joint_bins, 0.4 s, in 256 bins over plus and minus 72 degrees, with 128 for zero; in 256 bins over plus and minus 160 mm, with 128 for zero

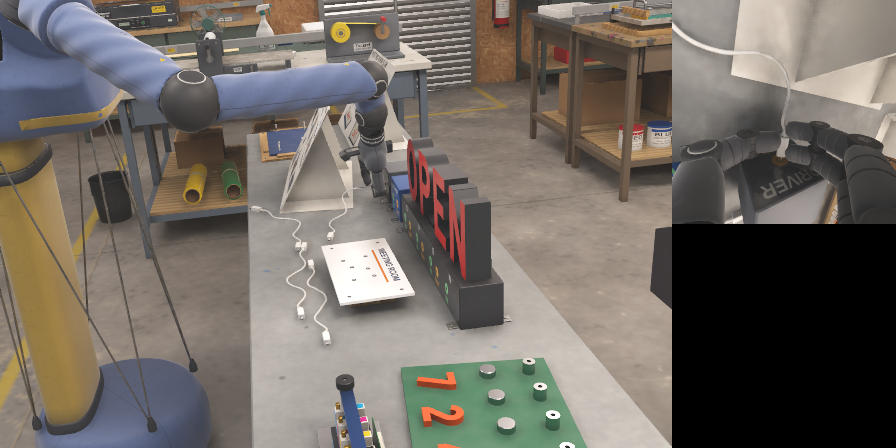R joints 59 47 -65 81 -71 5 24, 840 -278 38, 6 50 -86, -6 87 50, 4, tips 0 -15 158, 15 11 159, -15 12 160. Torso joints 853. Base. Camera 570 -2105 673, 8 93 -37, 99 -12 -8

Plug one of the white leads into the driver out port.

130 127 126 126 128 129 127 0 128 128 128 128 128 128 128 128 128 128 128 128 128
